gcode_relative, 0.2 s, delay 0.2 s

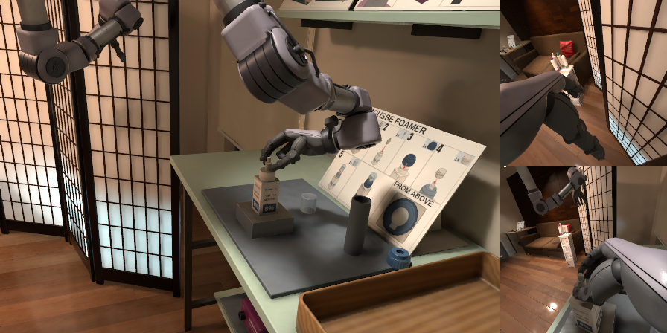R 253 -337 182, -58 48 -66, 48 86 20, 25, tips 15 27 125, 22 67 125, 5 67 125, -11 40 66, -27 38 59. L 410 416 344, 34 7 -94, 21 -98 0, 96, tips 15 12 123, 26 -105 124, 5 -106 125, -16 -106 122, -40 -102 103. Base. Camera -509 -739 495, 80 48 -36, 53 -84 6

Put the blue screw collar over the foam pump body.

T1 G91 G1 X11.7 Y-27.0 Z16.4 A-4.4 B-1.3 C-5.8 S50.8
T1 M100 (thumb) 0.0 -7.5 0.0
T1 M100 (index) 0.4 6.7 0.0
T1 M100 (middle) 0.0 7.2 0.0
